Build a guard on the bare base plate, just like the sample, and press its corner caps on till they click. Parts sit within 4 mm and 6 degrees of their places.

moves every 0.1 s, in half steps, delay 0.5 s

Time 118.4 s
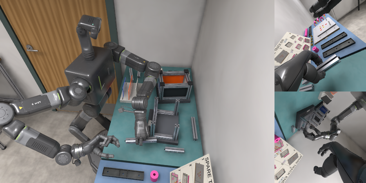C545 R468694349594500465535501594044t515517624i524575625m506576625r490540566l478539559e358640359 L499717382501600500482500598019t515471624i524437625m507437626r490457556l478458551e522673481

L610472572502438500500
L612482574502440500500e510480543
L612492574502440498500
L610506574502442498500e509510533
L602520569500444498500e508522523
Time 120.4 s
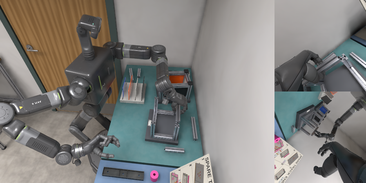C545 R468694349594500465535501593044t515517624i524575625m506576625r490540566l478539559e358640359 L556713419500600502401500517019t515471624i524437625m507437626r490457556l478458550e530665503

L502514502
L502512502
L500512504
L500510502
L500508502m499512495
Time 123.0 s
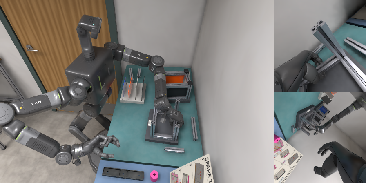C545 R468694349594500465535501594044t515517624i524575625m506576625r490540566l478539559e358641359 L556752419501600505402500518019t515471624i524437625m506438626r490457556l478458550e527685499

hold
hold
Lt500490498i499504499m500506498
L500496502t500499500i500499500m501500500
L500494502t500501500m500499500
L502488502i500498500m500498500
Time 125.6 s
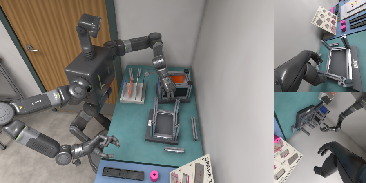C545 R468694348594500465535501594044t515517624i524575625m506576625r490540566l478539559e359639358 L538707448505600500463502593043t515483625i524424625m506424626r490460566l478460559e525666552

L464508567500572504500
L464508567502572504500
L464508567502572504500e493506511
L464510567502570502500e493500511
L464514571502572502500
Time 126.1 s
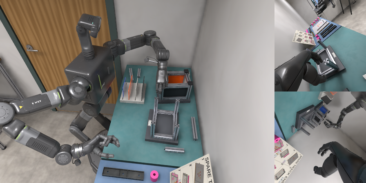C545 R468694349594500465535501594044t515517624i524575625m506576625r490540566l478539559e359639358 L528707466503600498525502597043t515483625i524424625m506424626r490460566l479461559e518670565

L461514573502572502500
L459520573504572504500
L459524575504572502500
L459536575504572502500
L462546571504566502500
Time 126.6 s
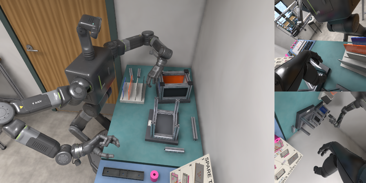C545 R468694349594500465535501593044t515517624i524575625m506576625r490540566l478539559e359640359 L518709482500600497577502564043t515483625i524424625m506424626r490460566l479461559e515672569

L472556550504550502500
L488556527502530502500e496514504
L497538510
L502516502502504500500
hold
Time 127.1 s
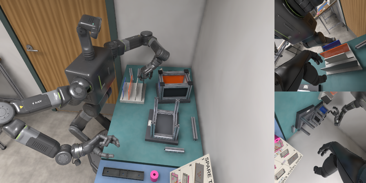C545 R468694349594500465535501594044t515517624i524575625m506576625r490540566l478539559e359640359 L506717503498600499600502502043t515483625i524424625m506424626r490460566l479461559e512675572

hold
hold
hold
hold
L504500498
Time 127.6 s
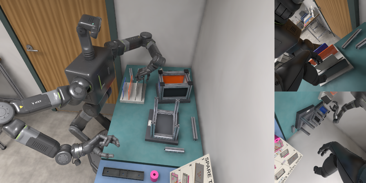C545 R468694349594500465535501593044t515517624i524575625m506576625r490540566l478539559e359640359 L504725506497600501599503488043t515483625i524424625m506424626r490460566l479461559e511677572

hold
hold
L502500500
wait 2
L502520500t500494500i500505500m500506500
L502538500
L502548500500500502500i500505500m500506500
L502544500t500495500i500505500m500506500
L502532500t500495500i500505500m500506500
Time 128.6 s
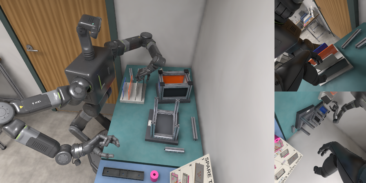C545 R468694349594500465535501593044t515517624i524575625m506576625r490540566l478539559e359640359 L504725506497600501599503488043t515483625i524424625m506424626r490460566l479461559e512677572

L502520500t500495500i500505500m500506500
L502510500t500495500i500505500m500506500
Lt500495500i500505500m500506500
Lt500495500i500505500m500506500
Lt500495500i500505500m500506500
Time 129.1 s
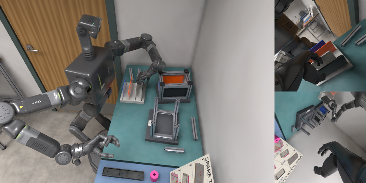C545 R468694349594500465535501593044t515517624i524575625m506576625r490540566l478539559e359640359 L504734506496600501599504488029t515475625i524432625m506432626r490460566l479461559e511681571

Lt500495500i500505500m500506500
Lt500494500i500505500m500506499
Lt500494500i500505500m500505499
Lt500494500i500505500
Lt500497499i500503500m500501499
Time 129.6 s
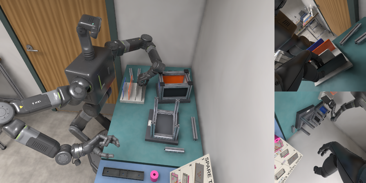C545 R468694349594500465535501593044t515517624i524575625m506576625r490540566l478539559e359640359 L504736506497600501599503488011t515467625i524440625m506442626r490460566l479461559e511682571

Lt501491497i499503499m500505498r500499499
Lt501485494i498505497m499508496r500500497l500500498
Lt502482493i498507497m499510495l501500497
Li498507497r500500497
Lt502483494i499508497m499511495r500500497l501499497
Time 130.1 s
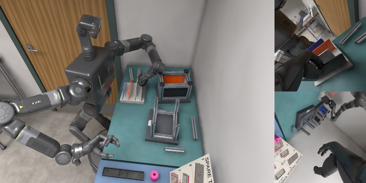C545 R468694349594500465535501593044t515517624i524575625m506576625r490540566l478539559e359640359 L504736506497600501599503488001t515462626i524446626m506446626r490460566l479461559e511682571

L502482500r500500497
L502456500r500500497l500500498
L504424498498492500500t502482493r500500497l500500498
L506400497500480500500
L512390483500460500500e497456510
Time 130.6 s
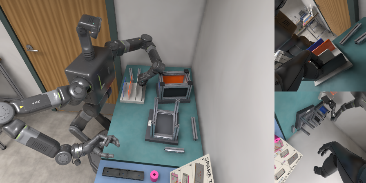C545 R468694349594500465535501593044t515517624i524575625m506576625r490540566l478539559e359640359 L504736506497600501599504488000t515461625i524447625m506447626r490460561l479461555e511682571

L521396468500444500500r499499498l500499498e499456506
L532412453500432500500
L539428443500430500500
L542444435500430500500r500498499l500499499
L544452432500430500500
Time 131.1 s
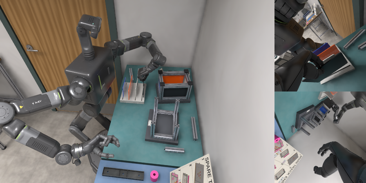C545 R468694349594500465535501593044t515517624i524575625m506576625r490540566l478539559e359640359 L506714503497600500600503507000t515461625i524447625m506448626r491460558l479460553e511675573

L544460430500428500500
L546464430500428500500e511476487
L546468430498430498500
L546468430498430498500
L544472430500428498500
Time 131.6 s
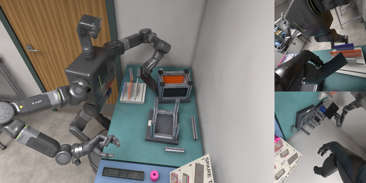C545 R468694349593500465535501593044t515517624i524575625m506576625r490540566l478539559e359640359 L515698488498600499577502564000t515461625i524447625m506448626r490458556l478459551e513668571

L544472430500430500500
L547474428500428498500
L547474428500430498500e522456456
L547476428500428498500
L547476428500430498500
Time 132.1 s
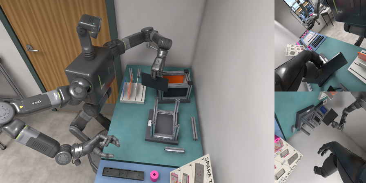C545 R468694349593500465535501593044t515517624i524575625m506576625r490540566l478539559e359640359 L526690470499600499525502597000t515461625i524447625m506448626r490458556l478459551e517663566

L549478424500428498500
L549480424500428498500
L549482424500428498500
L551484424502428498500e512450391
L551490422502428498500e505452378
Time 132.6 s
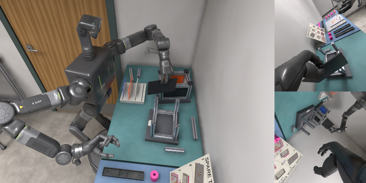C545 R468694349593500464536501593044t515517624i524575625m506576625r490540566l478539559e359640359 L538684451500600499464501593000t515461625i524447625m506448626r490458556l478459551e523652553

L551498422502428498500
L544518436500434498500
L536540451500438498500
L523554472500454500500
L511554489500474500500
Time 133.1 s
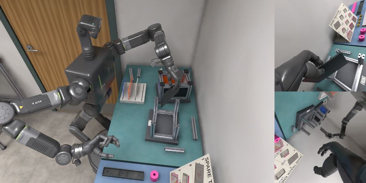C545 R468694349593500464536501593044t515517624i524575625m506576625r490540566l478539559e359640359 L549680433500600499419500559000t515461625i524447625m506448626r490458556l478459551e527641527

L504536502500490498500t501482493m499511494r500499500
L500516504
hold
hold
hold
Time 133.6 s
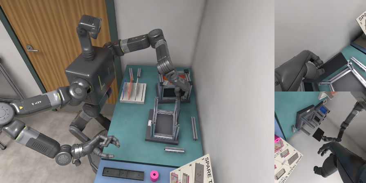C545 R468694348594500465535501593044t515517624i524575625m506576625r490540566l478539559e359640359 L556690422499600499402500518000t515461625i524447625m506448626r490458556l478459551e527642507

hold
hold
L499498506
hold
hold
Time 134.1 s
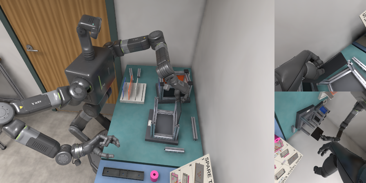C545 R468694349594500465535501593044t515517624i524575625m506576625r490540566l478539559e359640359 L556691422500600500402500517000t515461625i524447625m505448626r490457556l478459551e527643506

hold
L502500502500504498500
L502502502502508496500e498492502
L502502502502508496500
L500498502500504498500
hold
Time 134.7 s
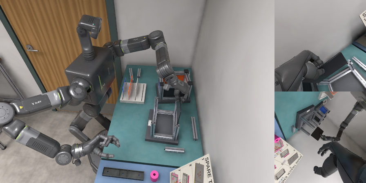C545 R468694349594500465535501594044t515517624i524575625m506576625r490540566l478539559e359640359 L556691422500600500402500517000t515461625i524447625m505448626r490457556l478459551e527643507

hold
hold
L502500502
hold
L502502502
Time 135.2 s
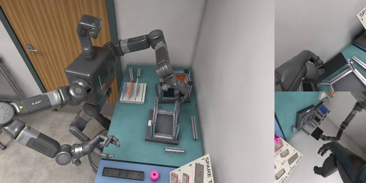C545 R468694349594500465535501593044t515517624i524575625m506576625r490540566l478539559e359640359 L556692422503600501402502522000t515461625i524447625m505448626r490457556l478459551e527642508

L502502502498500498500
L502504502
L500506502500500500500
L500510502
L500510502
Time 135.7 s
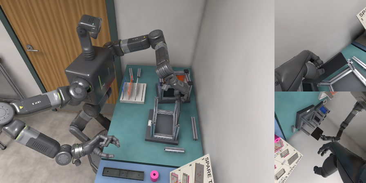C545 R468694349594500465535501594044t515517624i524575625m506576625r490540566l478539559e359640359 L556692422503600500402503522000t515461625i524447625m505448626r490457556l478459551e527642508

hold
hold
hold
L502514502
L502532502
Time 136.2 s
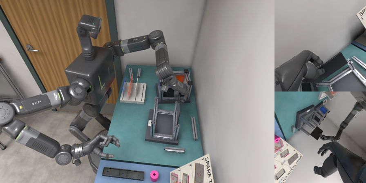C545 R468694349594500465535501594044t515517624i524575625m506576625r490540566l478539559e359640359 L556694422503600500402503522000t515461625i524447625m505448626r490457556l478459551e527643508

L502554502
L502566502
L500576502e507534493
L500580502e505534488
L500574502t500483493m500512493
L500564502
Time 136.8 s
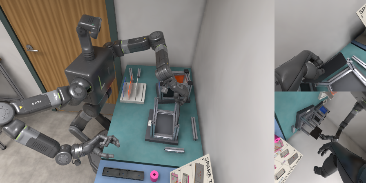C545 R468694349594500465535501593044t515517624i524575625m506576625r490540566l478539559e359640359 L556699422503600500402503522000t515461625i524447625m505448626r490457556l478459551e528647507

L500544500
L500532502t500482493m498510494
L502520502
L500516502
L500510502
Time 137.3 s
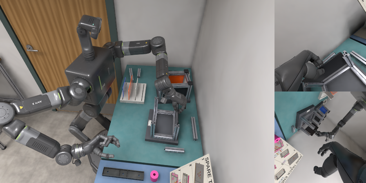C545 R468694349594500465535501594044t515517624i524575625m506576625r490540566l478539559e359640359 L556720422503600500402503522000t515462625i524447625m508448625r490457556l478459551e530656506

L500508502
hold
hold
hold
Lt500491497i499503498m498505497
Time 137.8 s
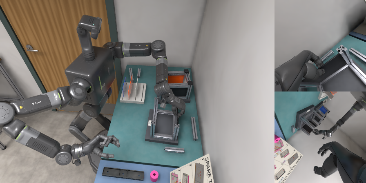C545 R468694349594500465535501593044t515517624i524575625m506576625r490540566l478539559e359640359 L556726422503600500402503522000t515462625i524447625m509448625r490457556l478459551e530660505

L502496502t499500500i500501500m500501500
L502494502t500501500i500499500m500499500
L502488502t500501500i500499500m501499500
L500468502t500501500i500498500m500498500
L496446504500504500500t500502500i500497500m500497500e497468506
L481420510500518500500t500508499i500491500m500490499r500502503l500500502e497450530
L464406519500536502500i500490500m499489499r500503504l500501503e497444554
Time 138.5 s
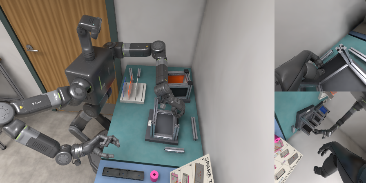C545 R468694349594500465535501594044t515517624i524575625m506576625r490540566l478539559e359640359 L556726422503600500402503522002t515464625i524446625m509447626r490457556l478459551e530660505

L445402527500552504500r500502506l501502506e496448574
L435408532500560504500t500502500m498496500l500501504
L435420532502556504500i499499500
L443434527502546504500r500500502l500500502
L467462515502528502500r500500502
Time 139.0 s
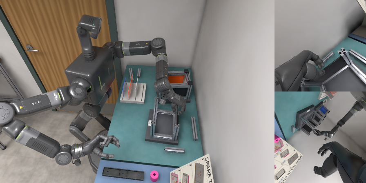C545 R468694348594500465535501594044t515517624i524575625m506576625r490540566l478539559e359640359 L554714423503600500405503530013t515468624i524440625m509440625r490458558l478459552e530651511

L488486505r500500502
Lr500500502l501500502
hold
hold
hold
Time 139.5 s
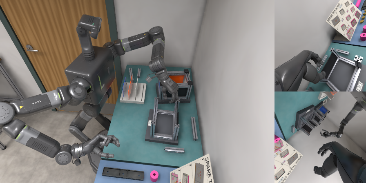C545 R468694349594500465535501594044t515517624i524575625m506576625r490540566l478539559e359640359 L538693430501600500427501569022t515472624i523435625m507434625r490460564l478460558e528643527

B500500501
B500500509
B500500524
B500500541
B501500555
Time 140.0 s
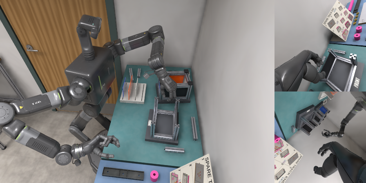C545 R468694349594500465535501594044t515517624i524575625m506576625r490540566l478539559e359640359 L538693430501600500428500569022t515472624i523435625m507434625r490460566l479461559e528644527

B501500565
B501501569
B500501570
B501500564
B500500555
